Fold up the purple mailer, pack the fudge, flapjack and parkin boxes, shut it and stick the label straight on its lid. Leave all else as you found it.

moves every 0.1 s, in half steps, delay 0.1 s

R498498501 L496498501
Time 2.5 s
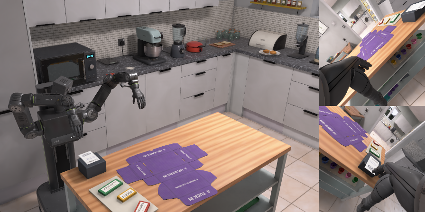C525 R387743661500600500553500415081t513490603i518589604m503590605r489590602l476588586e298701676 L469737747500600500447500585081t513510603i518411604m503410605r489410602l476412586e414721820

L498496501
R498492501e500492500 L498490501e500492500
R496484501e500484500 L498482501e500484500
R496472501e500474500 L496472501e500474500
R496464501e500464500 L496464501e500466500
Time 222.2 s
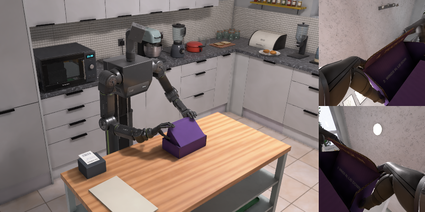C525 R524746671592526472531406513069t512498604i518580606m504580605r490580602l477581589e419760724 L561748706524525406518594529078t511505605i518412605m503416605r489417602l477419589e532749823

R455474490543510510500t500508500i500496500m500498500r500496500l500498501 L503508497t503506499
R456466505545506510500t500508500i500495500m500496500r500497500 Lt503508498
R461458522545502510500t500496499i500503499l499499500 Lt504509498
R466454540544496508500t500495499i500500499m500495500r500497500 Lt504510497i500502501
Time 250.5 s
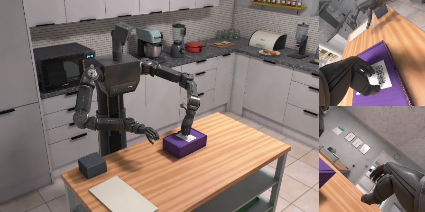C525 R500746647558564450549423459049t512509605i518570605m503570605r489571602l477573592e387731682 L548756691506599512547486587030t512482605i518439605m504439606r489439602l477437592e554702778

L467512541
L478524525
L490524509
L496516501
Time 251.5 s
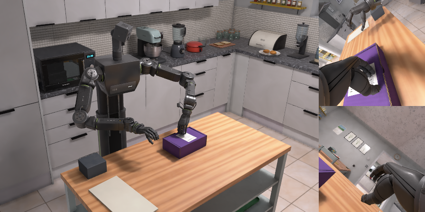C525 R500746647558564450549423459049t512509605i518570605m503571605r489571602l477573592e387731682 L543758696506599511547487587029t512482605i517441605m503441605r489439602l477437592e555702784

L522440510496496501500i501494501
L547418517491494505500t500508500i500490500m500489500r500492500l500492500
R499498502 L568416525487492506500t500502500i500498500m500499500r500498500l500498500
L588428534481488508500t500506500i500496500m500496500r500495500l500494499
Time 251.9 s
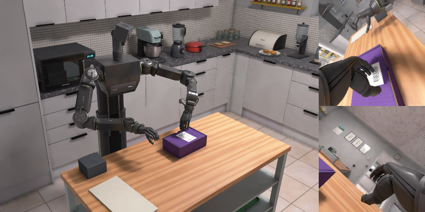C525 R500746647558564450549423459049t512509605i518570605m503571605r489571602l477573592e387731682 L548750698505599509546490588043t512487605i518432606m503432606r489433602l477432592e556700787

L601436538478486509500t500503500i500499500m500499500r500498500l500497499
L610442540476484511500t500508500i500493500m500493500r500492500l500493499
L608446539478484511500t500507500i500493500m500493500r500493500l500494500
L578462529483488507500
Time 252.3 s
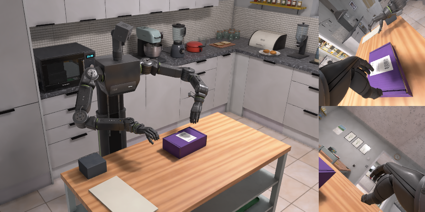C525 R500746647558564450549423459049t512509605i518570605m503571605r489571602l477573592e387731682 L566739704498600496538505593055t512494605i518426606m503426606r489426603l477424591e557696798

L541478517
Ll500499500
hold
hold
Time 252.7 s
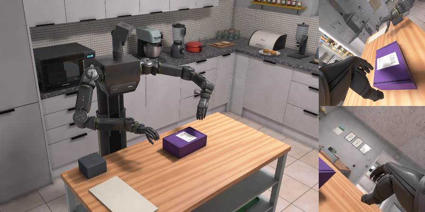C525 R500746647558564450549423459049t512509605i518570605m503571605r489571602l477573592e387731682 L572736706497600491535509593060t512497605i518424606m503424606r489424602l477422591e558696800

hold
hold
hold
L494498500
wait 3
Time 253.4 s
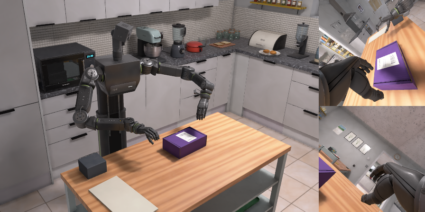C525 R500746647558564450549423459049t512509605i518570605m503571605r489571602l477573592e387731682 L572736706497600491535509593060t512497605i518424606m503424606r489424602l477422591e558696800

hold
hold
hold
hold
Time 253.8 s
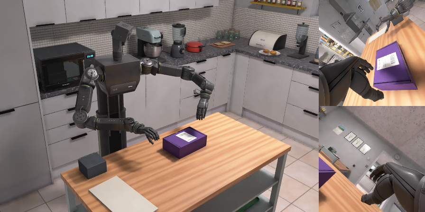C525 R500746647558564450549423459049t512509605i518570605m503571605r489571602l477573592e387731682 L571736706497600491535509593060t512497605i518424606m503424606r489424602l477422591e558696800

hold
hold
hold
hold
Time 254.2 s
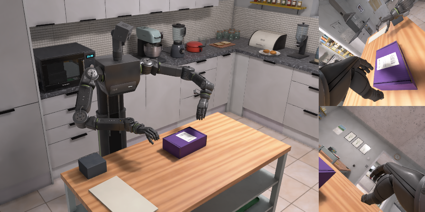C525 R500746647558564450549423459049t512509605i518570605m503571605r489571602l477573592e387731682 L571736706497600491535509593060t512497605i518424606m503424606r489424602l477422591e558696800

done
